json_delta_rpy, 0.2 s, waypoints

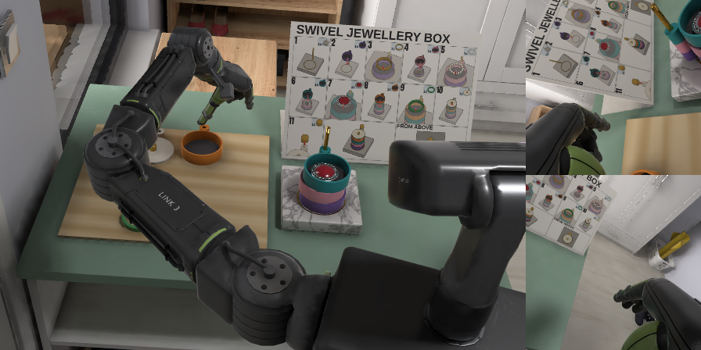R 381 -141 321, 0 0 -100, 100 0 0, 96, tips 15 -12 123, 21 106 124, 4 106 125, -13 107 122, -28 104 102. L 575 462 149, 12 18 -98, -79 61 1, 71, tips 15 12 123, 15 -104 124, 6 -43 74, -10 -40 66, -21 -39 59. Base. Camera -504 105 951, 74 19 -65, 30 -95 7

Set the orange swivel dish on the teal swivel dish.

{"right": {"position": {"x": -0.2, "y": -0.2, "z": -0.2}, "rotation": {"roll": 0.0, "pitch": -0.1, "yaw": 0.0}}, "left": {"position": {"x": 7.7, "y": 28.1, "z": -18.0}, "rotation": {"roll": -4.0, "pitch": 2.7, "yaw": 7.4}, "thumb": {"thumb_x": 0.0, "thumb_y": -0.3, "thumb_z": 0.4}, "index": {"index_x": -0.1, "index_y": -2.0, "index_z": -0.2}, "middle": {"middle_x": 0.0, "middle_y": 0.0, "middle_z": 0.1}, "ring": {"ring_x": -0.1, "ring_y": 0.1, "ring_z": -0.8}, "little": {"little_x": 0.2, "little_y": 0.0, "little_z": 0.0}}, "base": {"forward": -0.7, "left": -0.2, "turn_left": 0.0}}
